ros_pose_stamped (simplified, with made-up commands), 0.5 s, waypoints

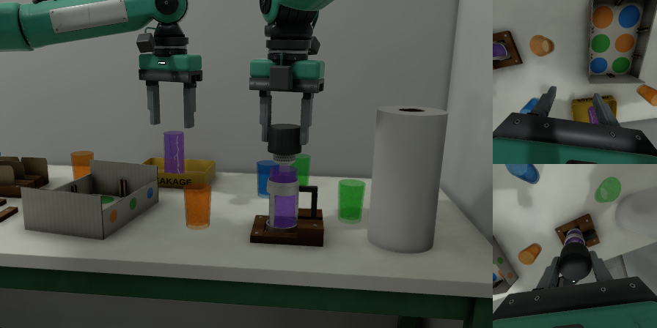R 561 6 171, 0 0 -100, 50 -87 0, 53. L 491 239 172, 1 0 -100, -38 92 0, 67. Base. Camera -6 -561 326, 63 74 -25, 76 -65 1
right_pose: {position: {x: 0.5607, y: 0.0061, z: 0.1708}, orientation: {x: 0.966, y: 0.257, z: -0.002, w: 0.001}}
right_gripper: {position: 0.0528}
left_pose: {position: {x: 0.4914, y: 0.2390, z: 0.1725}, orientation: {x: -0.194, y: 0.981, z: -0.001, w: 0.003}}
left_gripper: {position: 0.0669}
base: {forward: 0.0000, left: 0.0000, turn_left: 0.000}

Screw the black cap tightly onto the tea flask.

right_pose: {position: {x: 0.5607, y: 0.0061, z: 0.1608}, orientation: {x: 0.966, y: 0.258, z: -0.002, w: 0.002}}
right_gripper: {position: 0.0454}
left_pose: {position: {x: 0.4914, y: 0.2390, z: 0.1725}, orientation: {x: -0.193, y: 0.981, z: 0.001, w: 0.005}}
base: {forward: 0.0000, left: -0.0002, turn_left: 0.000}
